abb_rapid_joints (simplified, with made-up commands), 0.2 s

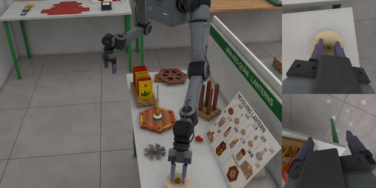R joints -23 17 -15 121 66 -100 -45, 260 -293 132, 0 0 -100, 0 -100 0, 94. L joints 17 24 28 54 -8 -45 19, 527 682 106, 43 38 -82, 67 -74 0, 34. Torso joints 608. Base. Camera 1149 1302 1080, -49 -69 -54, -81 59 -2
T_ROB_R: MoveAbsJ [-23.2,17.0,-15.1,121.1,66.3,-100.0,-45.2], v10, fine, tool0;
T_ROB_R: g_MoveTo 94.0;
T_ROB_L: MoveAbsJ [16.9,24.1,27.9,53.6,-8.2,-45.3,18.8], v10, fine, tool0;
T_ROB_L: g_MoveTo 34.4;
Set_torso [607.7];
Set_base [0.0,0.0,0.0];

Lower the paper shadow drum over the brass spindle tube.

T_ROB_L: g_MoveTo 28.4;
Set_base [0.0,-0.1,0.0];
